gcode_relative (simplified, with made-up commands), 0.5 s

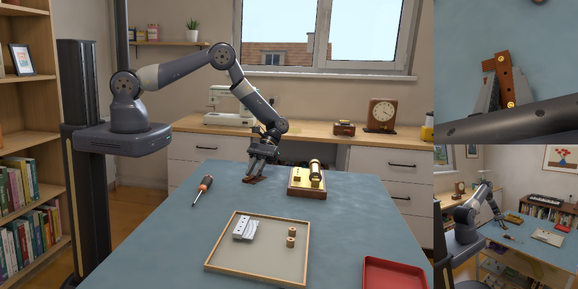R 544 19 21, -24 -72 -65, -94 33 -1, 21. Base. Camera 779 -1085 422, -31 92 -26, 95 32 2

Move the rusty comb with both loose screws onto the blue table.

G91 G1 X0.0 Y-0.3 Z-0.9 A-0.2 B0.1 C-0.1 S31.2
